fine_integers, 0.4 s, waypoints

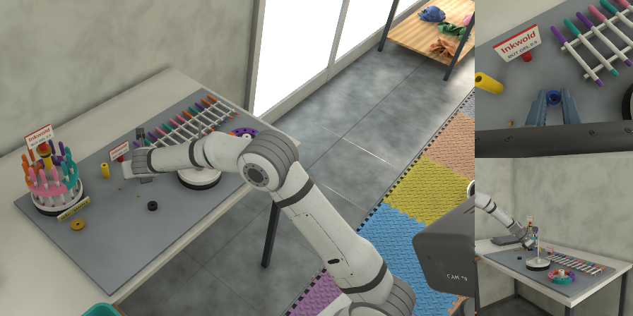R 791 146 44, 60 -22 -77, -34 -94 0, 19. Base. Camera -59 576 1033, 51 -49 -70, -64 -76 6
79135,14581,4377,28010,-4946,10168,1915,0,0,0

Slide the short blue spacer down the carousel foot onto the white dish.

74799,7746,18923,26993,-7297,9848,1529,2,0,0
